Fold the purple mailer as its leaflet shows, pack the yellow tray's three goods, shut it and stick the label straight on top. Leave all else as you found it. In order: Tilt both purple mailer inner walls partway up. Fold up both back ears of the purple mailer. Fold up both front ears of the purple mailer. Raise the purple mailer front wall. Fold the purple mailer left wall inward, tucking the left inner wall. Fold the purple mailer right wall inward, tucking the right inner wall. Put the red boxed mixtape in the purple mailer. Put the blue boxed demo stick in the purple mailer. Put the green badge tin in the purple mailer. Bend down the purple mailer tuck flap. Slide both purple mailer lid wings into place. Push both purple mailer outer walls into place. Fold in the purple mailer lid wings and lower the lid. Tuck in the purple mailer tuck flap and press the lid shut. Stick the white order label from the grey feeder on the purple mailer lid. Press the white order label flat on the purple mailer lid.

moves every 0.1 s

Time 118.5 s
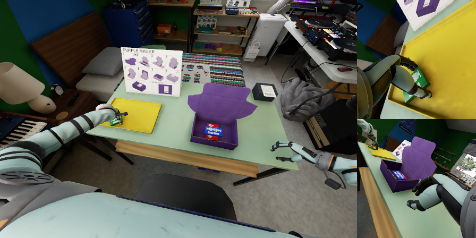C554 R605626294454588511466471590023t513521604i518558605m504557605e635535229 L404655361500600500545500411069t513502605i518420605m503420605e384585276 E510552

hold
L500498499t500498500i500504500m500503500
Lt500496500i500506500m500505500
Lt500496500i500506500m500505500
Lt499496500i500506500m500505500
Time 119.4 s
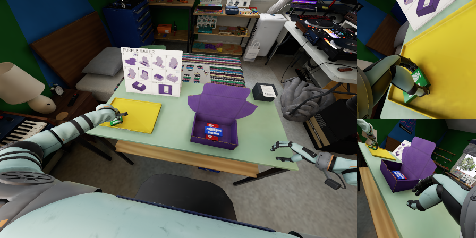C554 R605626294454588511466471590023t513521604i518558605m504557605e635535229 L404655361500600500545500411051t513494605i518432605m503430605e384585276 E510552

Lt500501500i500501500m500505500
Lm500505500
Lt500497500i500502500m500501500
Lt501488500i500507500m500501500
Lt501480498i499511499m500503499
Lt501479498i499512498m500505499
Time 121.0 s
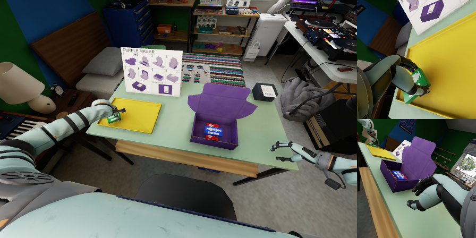C554 R605626294454588511466471590023t513521604i518558605m504557605e635535229 L404645360500600501545501411047t513493605i518434605m503433605e381580276 E510552

L514465491
L521469488
L526471486
L528473485
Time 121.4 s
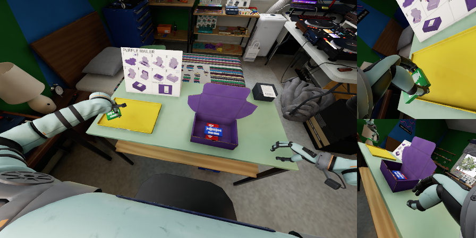C554 R605626294454588511466471590023t513521604i518558605m504557605e635535229 L413631356500600501545501411047t513493605i518434605m503433605e378575275 E510552

L526475485e500493506
L516484490
hold
hold
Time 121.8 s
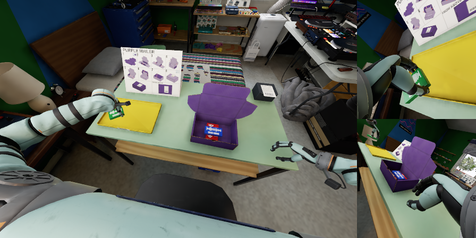C554 R604626294454588511466471590023t513521604i518558605m504557605e635535229 L420625352500600501545501411047t513493605i518434605m503433605e378573277 E510552

hold
B500499500
B502490497
B506476493
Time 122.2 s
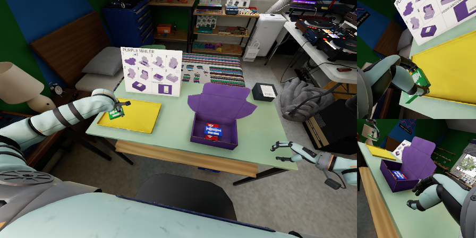C554 R605625294455589511466472590023t513521604i518558605m504557605e637535229 L421625352501600500545500411047t513493605i518434605m503433605e380573277 E510552

B508463490
Lt500480498m501507499 B509456488
B509459488
B507470491
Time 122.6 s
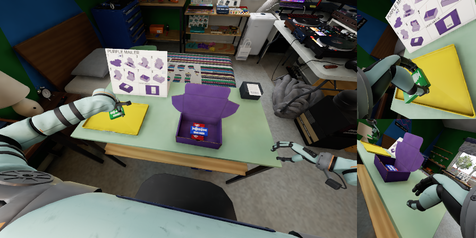C555 R604627294454588511466471590023t513521604i518558605m504557605e633535229 L420624352499600500545501411047t512493605i518434605m504433605e377573277 E510552

B503485496
hold
hold
hold
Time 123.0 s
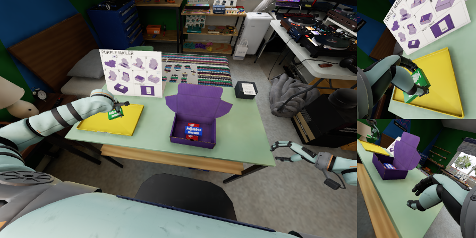C554 R604625294455589511466471590023t513521604i518558605m504557605e636534229 L419625352500600500545500411047t512493605i518434605m504433605e378572277 E510552

hold
hold
hold
hold
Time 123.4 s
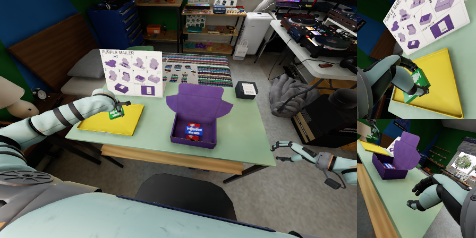C555 R604626294454588511466471590023t513521604i518558605m504557605e634535229 L420625352500600500545500411047t512493605i518434605m504433605e377573277 E510552

hold
Lt502479498
L501499499
L522498496500504500500
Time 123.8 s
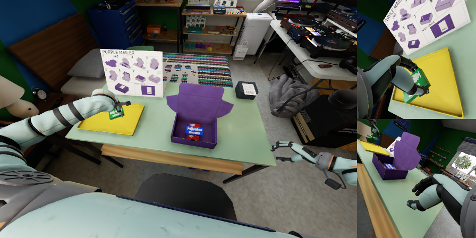C554 R605626294454588511466471590023t513521604i518558605m504557605e636535229 L421625352500600500545500411047t512493605i518434605m504433605e379573277 E510552

L544498493500508500500
L553498492500509500500
L554498491500509500500
L554498491500509500500
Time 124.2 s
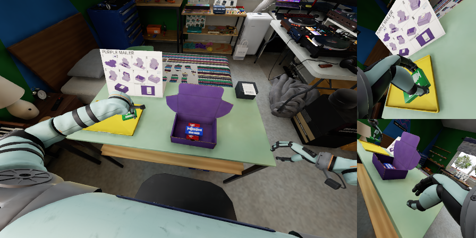C555 R604626294454588511466471590023t513521604i518558605m504557605e635535229 L442625349500600500533500406047t512493605i518434605m504433605e387582284 E510552

L554499491500510500500
L554499491500510499500
L553498491500509499500
L553498491500509500500e537513520
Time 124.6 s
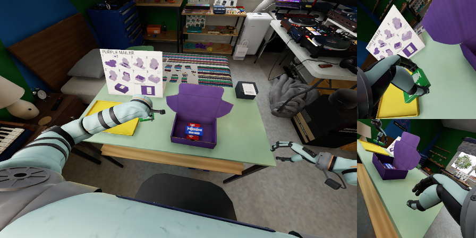C555 R605626294454588511466471590023t513521604i518558605m504557605e635535229 L463625346500600500521500402047t512493605i518434605m504433605e402590293 E510552

L554498491500510500500e538510519
L554498491500510499500e540509516
L553499491500509499500t503479497e541508514
L552499491500509499500e542506513
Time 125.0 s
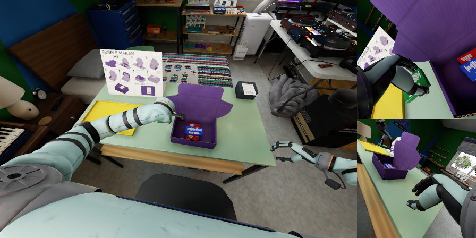C554 R604626294454588511466471590023t513521604i518558605m504557605e635535229 L490625342500600500505500400047t512493605i518434605m504433605e419595301 E510552

L552498491500510499500e542503512
L553498491500510499500e543500510
L552499491500509499500e542497508
L546510492500508499500e536498504
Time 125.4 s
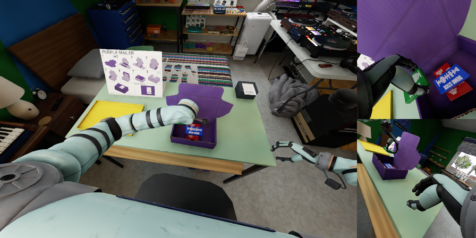C555 R604626294454588511466471590023t513521604i518558605m504557605e635534229 L514625338500600500491500400047t514493605i518434605m504433605e438595306 E510552

L537523493500507499500e528501500
L523537496500505499500e516505496
L509546498e507508493
L501535499e502507494
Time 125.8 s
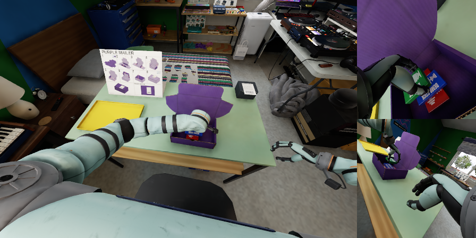C555 R604626294454588511466471590023t513521604i518558605m504557605e635534229 L526640337499600500483499401047t514493605i518434605m504433605e447597304 E510552

L497519499t500479498m499507499e499504497
L497509500
L498504500
hold
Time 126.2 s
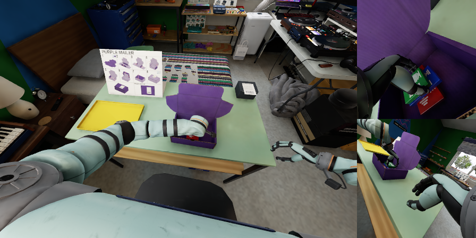C555 R604626294454588511466471590023t513521604i518558605m504557605e635534229 L526646337500600500483500401047t513493605i518434605m503433606e447598303 E510552

L499499499
hold
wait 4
L498498500
hold
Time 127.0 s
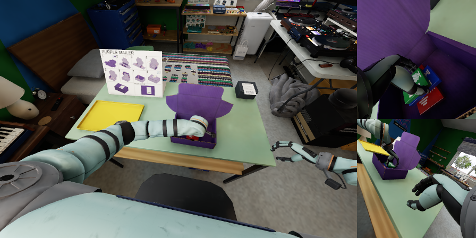C555 R604626294454588511466471590023t513521604i518558605m504557605e635534229 L526647337500600500483500401047t513493605i518434605m503433606e447598303 E510552

Lt500479497
hold
hold
Rt500494500i500505500m500506500 Lt500488499i500508499m500504499
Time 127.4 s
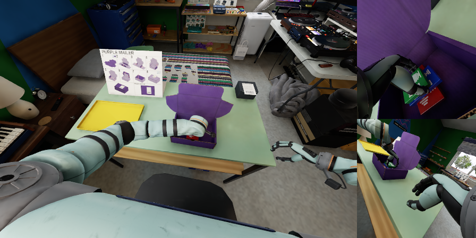C555 R604626294454588511466471590023t513521604i518558605m504557605e635534229 L525646337500600500483500401047t512493605i518434605m503433606e447598303 E510552

Rt500489500i500511500m500512500 Lt500499500i500501500m500501500
Rt500484500i500516500m500515500 Lt501501500i500499500m500499500
Rt500484500i500516500m500516500 Lt501501500i500498500m500498500
Lt500501500i500498500m500497500
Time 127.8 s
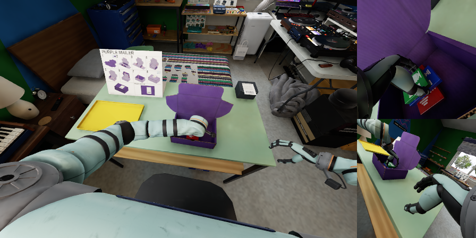C555 R604626294454588511466471590051t513508604i518572605m504571606e635534229 L525646337500600500483500401050t513495605i518432605m503432606e447598303 E510552

Lt500502500i500497500m500497500
Lt500508500i500490500m500490500
Lt500512500i500485500m500486500
Lt500515497i500485499m501482499
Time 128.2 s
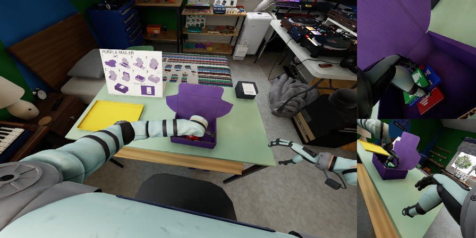C555 R604626294454588511466471590063t513502604i518577605m504577605e635534229 L525646337500600500483500401066t513502605i518423606m503423606e447598303 E510552

Lt500510498i500489499
Lt500504498i500493498
Lt500501500m500497500
hold
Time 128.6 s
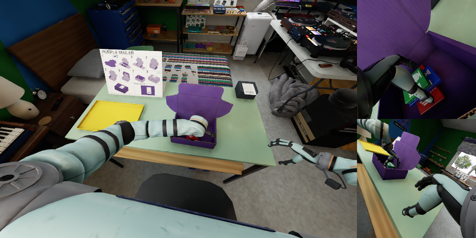C555 R604626294454588511466471590063t513501604i518577605m504577605e635534229 L525646337500600500483500401081t513511603i518413605m504411605e447598303 E510552

hold
R497497505499502498500 L499489499t500499500
R493493516497505494500 L499469499t500499500
R490490526496508490500 L497458498503500499500
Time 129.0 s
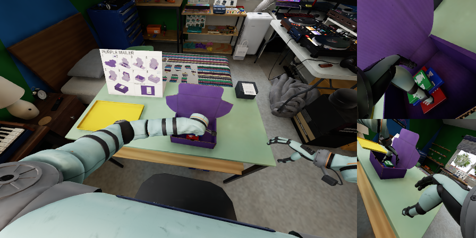C555 R603625297458590510468475591063t513501604i518577605m504577605e634534229 L525640337500600500483500401081t513511603i518414605m503410605e446597304 E510552

R488490529497509488500 L494460495508502498500e492494505
R488489529498509489500 L492465492512503497500e489496503
R488490528499509490500 L492471491514502496500e489499500
R488491527500508490500 L493474491515502496500
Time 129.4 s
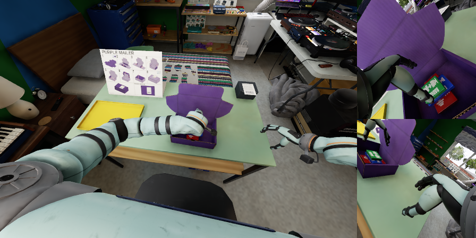C555 R599622310475596511478483596063t513501604i518577605m504577605e635536232 L523625335505599516481517403081t513511603i518414605m503410605e442596305 E510552

R489490528502510491500 L493473490516503496500
R489488533506511493500 L491472490516503496500
R489488534509511495500 L490472490517503495500e488497502
R489489531510511496500e498526516 L490472492517503495500e488494504
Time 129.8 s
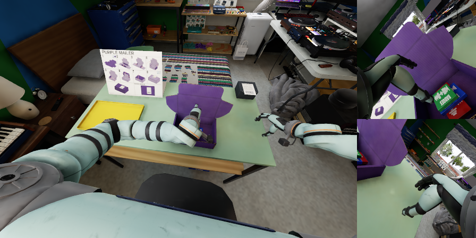C554 R595618323486597518488480597063t513501604i518577605m504577605e635547236 L521615332512593536479538410081t513511603i518414605m503410605e436596305 E510552

R489490528511511498500 L492474500517503496500e489489507
R490491526512511500500 L494476510517503496500
R491493524512510501500 L496478514517503495500
R490494523512509502500 L496478515517503495500
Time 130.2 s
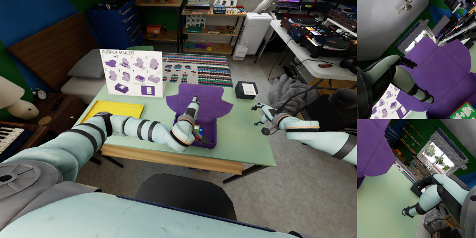C555 R591614337492593537506463593063t513501604i518578605m504577605e634559242 L518602335521577560479564426081t513511603i518414605m503410605e431590308 E510552

R487495523512508504500 L495478516517503495500e488478512
R482496525512506506500 L495478517517504495500
R478498526512504508500 L495478517517504495500
R476500527512503509500 L496481519516503495500
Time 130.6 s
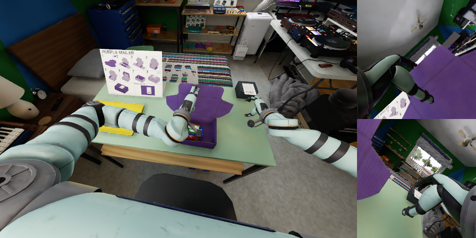C555 R584613349488584553518449584063t513501604i518578605m504577605e628574247 L517592344530557576480582446081t513511603i518414605m503410605e426581313 E510552

R475500528508502506500e479528522 L501491530509501497500e499482508
R475499527e481516527 L505500539503500499500e505482509
R484500517e487508518 L503506526e505491505
Re495504506 L500509506
